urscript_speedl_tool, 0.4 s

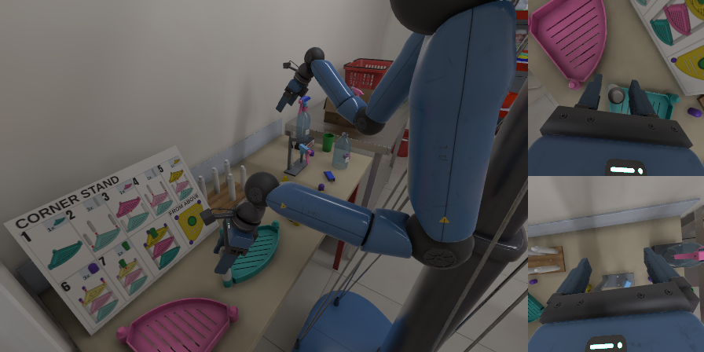R 91 335 1084, -43 86 26, 51 0 86, 94. L -108 508 410, -46 88 -9, -20 -1 98, 48. Base. Camera 1460, 0 54 84, 100 0 0

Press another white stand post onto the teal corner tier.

speedl(in_tool([0.000, 0.000, 0.000, 0.00, 0.00, 0.00]), a=5) # right
rq_move(0) # right
speedl(in_tool([0.099, 0.034, -0.174, -0.07, 0.00, 0.12]), a=5) # left
rq_move(124) # left
set_base([0.000, 0.000, 0.000])
